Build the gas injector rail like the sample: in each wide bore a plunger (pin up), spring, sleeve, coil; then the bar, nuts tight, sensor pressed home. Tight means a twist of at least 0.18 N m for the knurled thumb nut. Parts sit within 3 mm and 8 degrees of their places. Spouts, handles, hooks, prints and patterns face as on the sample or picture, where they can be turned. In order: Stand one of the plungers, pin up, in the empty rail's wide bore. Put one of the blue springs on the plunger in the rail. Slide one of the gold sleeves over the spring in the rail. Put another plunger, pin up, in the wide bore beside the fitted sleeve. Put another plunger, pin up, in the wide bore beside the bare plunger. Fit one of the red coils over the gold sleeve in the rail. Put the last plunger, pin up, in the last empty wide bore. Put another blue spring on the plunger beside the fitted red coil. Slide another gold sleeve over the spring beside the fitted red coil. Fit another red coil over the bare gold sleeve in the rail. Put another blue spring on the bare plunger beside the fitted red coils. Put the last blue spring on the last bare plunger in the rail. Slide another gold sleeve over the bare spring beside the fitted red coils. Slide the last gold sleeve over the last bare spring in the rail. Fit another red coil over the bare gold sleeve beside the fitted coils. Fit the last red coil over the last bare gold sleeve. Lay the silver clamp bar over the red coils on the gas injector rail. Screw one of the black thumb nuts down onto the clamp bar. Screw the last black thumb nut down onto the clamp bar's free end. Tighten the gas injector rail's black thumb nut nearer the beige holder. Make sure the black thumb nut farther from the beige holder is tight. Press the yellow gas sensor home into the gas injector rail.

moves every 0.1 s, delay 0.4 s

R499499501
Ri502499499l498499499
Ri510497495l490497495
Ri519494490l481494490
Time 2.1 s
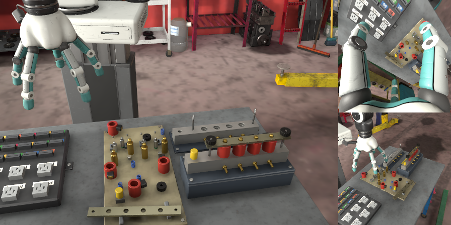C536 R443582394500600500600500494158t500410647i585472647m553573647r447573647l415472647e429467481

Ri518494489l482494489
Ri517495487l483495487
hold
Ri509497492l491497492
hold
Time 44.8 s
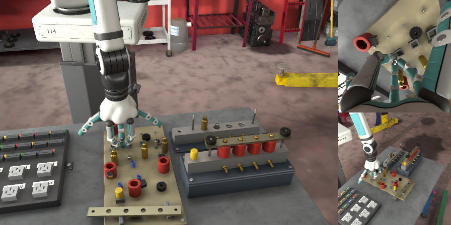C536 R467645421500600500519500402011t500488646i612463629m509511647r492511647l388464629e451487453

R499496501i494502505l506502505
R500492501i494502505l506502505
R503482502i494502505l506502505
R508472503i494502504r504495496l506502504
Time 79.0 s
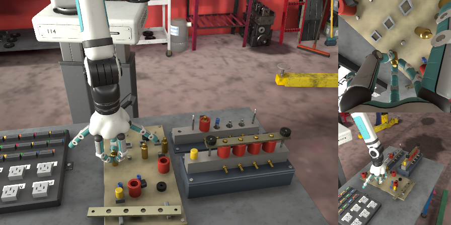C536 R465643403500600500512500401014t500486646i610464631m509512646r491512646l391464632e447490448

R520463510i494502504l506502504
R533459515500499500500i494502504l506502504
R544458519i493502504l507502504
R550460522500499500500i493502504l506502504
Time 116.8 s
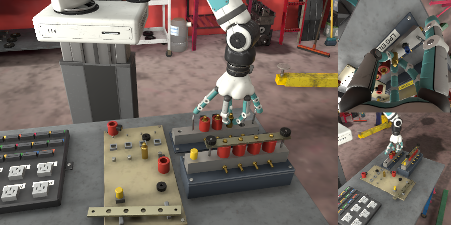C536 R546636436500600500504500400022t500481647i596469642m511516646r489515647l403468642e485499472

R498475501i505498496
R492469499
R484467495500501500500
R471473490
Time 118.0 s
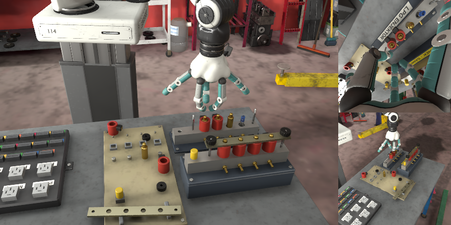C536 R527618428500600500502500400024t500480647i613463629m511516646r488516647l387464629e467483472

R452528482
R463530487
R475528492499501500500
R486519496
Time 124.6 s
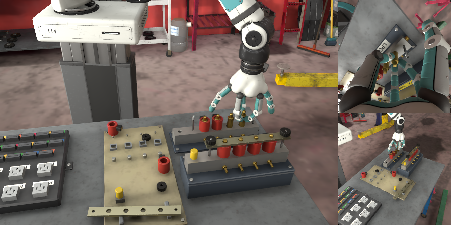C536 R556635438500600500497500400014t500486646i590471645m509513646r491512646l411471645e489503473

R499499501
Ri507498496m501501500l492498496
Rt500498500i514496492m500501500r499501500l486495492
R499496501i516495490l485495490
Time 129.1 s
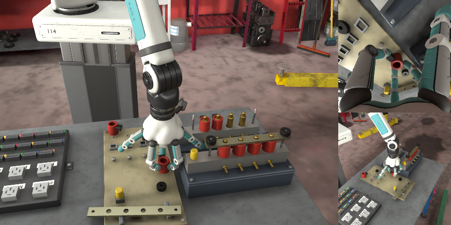C536 R497645401500600500508500400040t500473646i609465633m517523646r484522646l389464631e464499449

R504460505l506502504
R514460511l506502504
R524465519i497501502l507502504
R534475527i496502502l507502504
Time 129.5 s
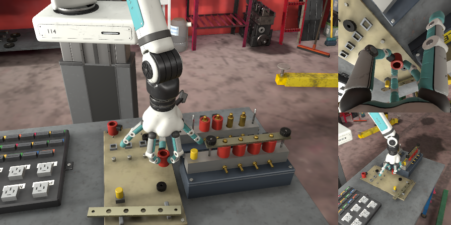C536 R497637401500600500508500400039t500474646i601467639m517523646r484522646l397467638e462495452

R541484532
R545492535500499500500i497501502l504502502
R545497535i495501502r505495497
R545499535500499499500
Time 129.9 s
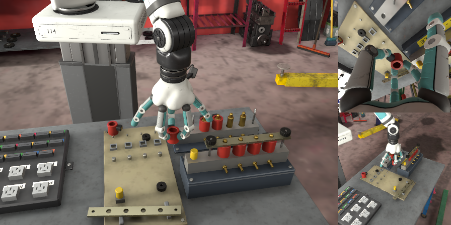C536 R503623405500600500508500400039t500474646i599467640m516523646r484522646l404469642e460486461

R544499534
R543499533i497501501l501500500
R539500531501499499500
R530502524
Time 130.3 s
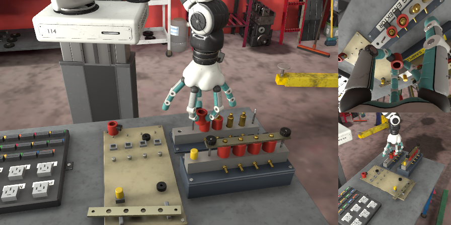C536 R524619421499600500509500400039t500474646i593470644m517523646r484522646l410471645e468485469

R520504516
R509506508
R502506503500500500500
R499504501
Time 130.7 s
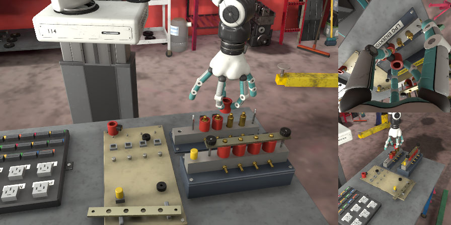C536 R542619435500600500510500401039t500474646i589471645m517523646r484522646l411471645e476488474

hold
hold
hold
R499501501500502499500
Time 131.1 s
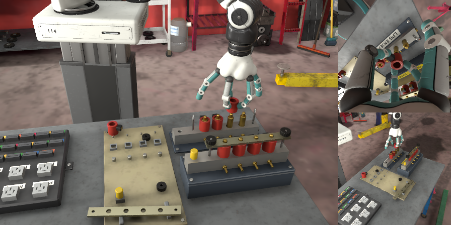C536 R546622438500600500510500401039t500474646i589471645m517523646r484522646l411471645e480491476

R499503501500504500500
R499504501500504500500
R499504501
R499506501
R499508500
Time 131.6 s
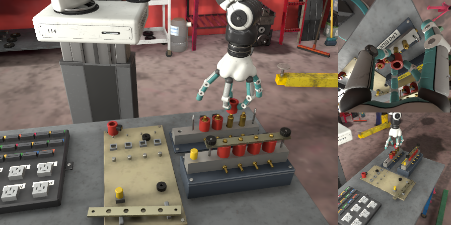C536 R546623438501600500509500400039t500474646i589471645m517523646r484522646l411471645e480491475

R499509500
R499509501
R499509501
R499508501
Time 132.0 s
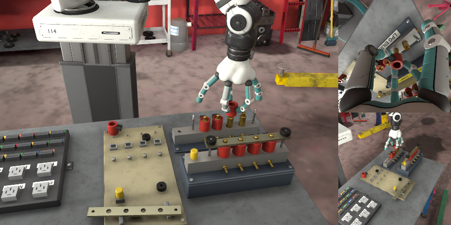C536 R546626438500600500506500400039t500474646i589471645m517523646r484522646l411471645e481492475

R499507501
R499507501
R499507500
R499506500
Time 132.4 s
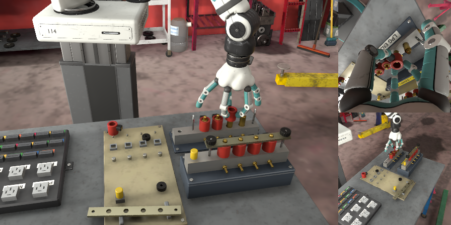C536 R546630438500600500506500400039t500474646i589471645m517523646r484522646l411471645e483495474

R499504501
R499504501t500505498m496495498r503496498
R499503501t500502499m499498499r501499499
R499502501t500499500m500501500r500501500
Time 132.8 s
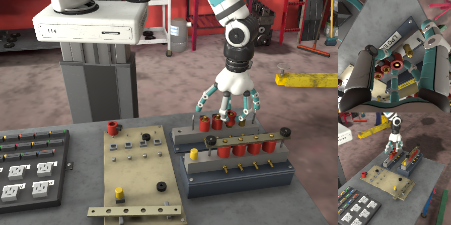C536 R546634438500600500506500400039t500474646i589471645m517523646r484522646l411471645e484497473

hold
R499500501t500499500m500501500r500501500
Rm501501500r499501500
Rt500497500i502500499m502502500r498502500l498499499
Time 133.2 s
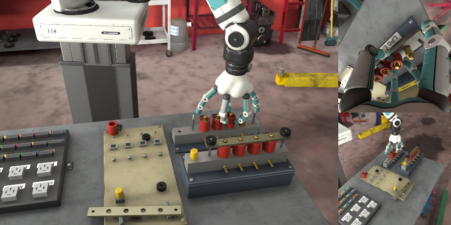C536 R546636438500600500506500400040t500473646i589471645m517523646r484523646l411471645e485498472

R499498500
R499496500i505498497m501501500l495498497
R499491501i507497497m500499500l493498497
R499480501t500499500i513495492m500499500l487496492
R498469501i514496491l486495491
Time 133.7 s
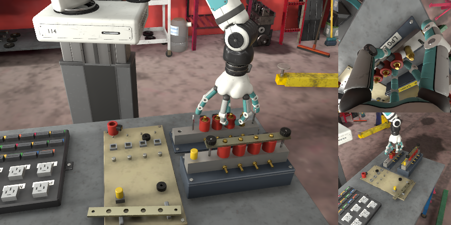C536 R546636438500600500506500400044t500471646i589471645m518525646r483524646l411471645e485498472

R494461501500503500500i512497492m500501500r500501500l487496491
R487459501500507500500i508498494l491497493
R472466501500517500500i505498495
R456477501500527501500l498499498
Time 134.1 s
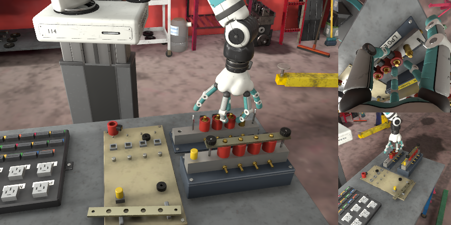C536 R546632438500600500506500400047t500469646i598468640m519526646r481525646l402468641e484496473

R445488501500534501500i502499498l497499497
R439495501500538500500
R437498501500539500500i505499496
R437499501500539500500i504499496
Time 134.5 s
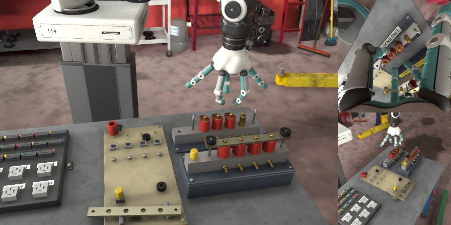C536 R540617438501600500493500400048t500468646i609465633m519526646r482526646l390464631e474485477

R437500501500539501500i504499496
R437502501501540501500
R437510502500540501500
R437520501500539501500
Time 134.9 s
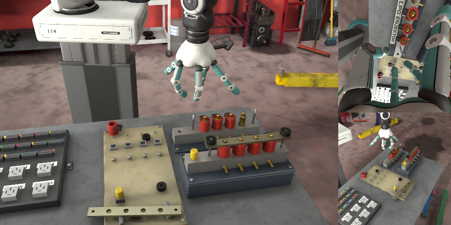C536 R516613438501600500443500418049t500468646i609464633m519526646r481526646l389464631e460476480

R438532501500538500500
R441540501500536500500
R452540501500529501500
R466535501500520501500
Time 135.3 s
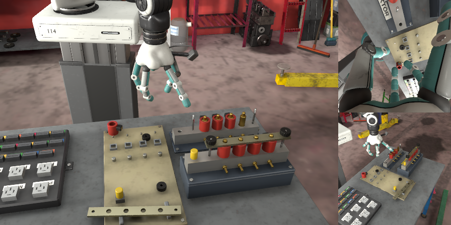C536 R489615437501600500407501464049t500468646i613463629m519526646r481526646l389464631e448470482

R482523501500511501500
R493512501
R498504500
R499501501499500500500
